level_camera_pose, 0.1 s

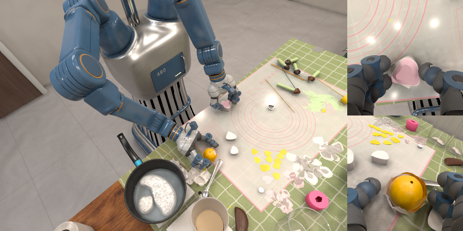R 26 652 312, 82 32 -47, -41 -25 -88, 67, tips 0 -43 116, 15 50 117, -15 43 117. L 116 641 521, 26 93 -24, -86 11 -50, 35, tips 0 29 116, 15 -27 117, -16 -29 117. Camera 681, -12 80 59, 99 15 0
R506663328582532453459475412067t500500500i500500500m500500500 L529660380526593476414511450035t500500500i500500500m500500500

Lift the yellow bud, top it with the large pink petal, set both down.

R506663328582532453459475412062t500508500i500508499m500495501 L529660380526593476414511450031t500498499i500501500m501503499
